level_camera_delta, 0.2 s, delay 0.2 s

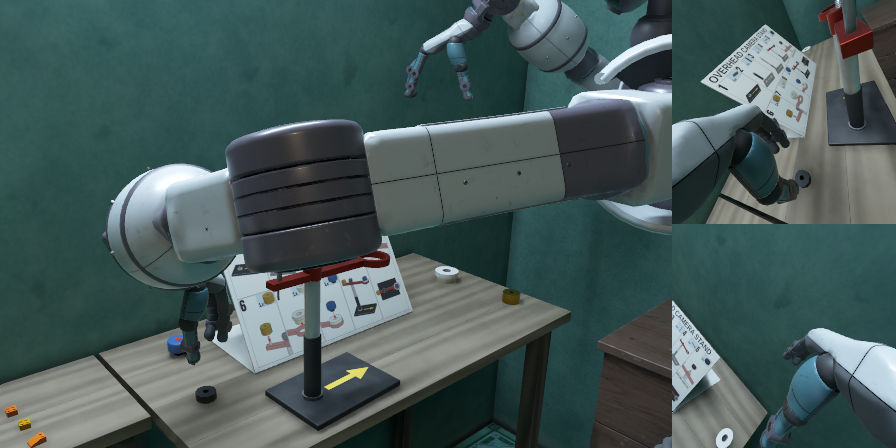R 244 158 1511, 0 100 0, -86 0 51, 119, tips 21 -14 152, 34 130 154, 9 130 155. L -214 513 946, 1 100 0, -28 0 -96, 58, tips 21 -19 153, 34 -97 155, 9 -97 154. Camera 627, 0 31 95, 100 -1 0

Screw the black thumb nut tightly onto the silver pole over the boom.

R500501500500500500500t500500500i500500500m499500500 L500548500500500500501t500500500i500500500
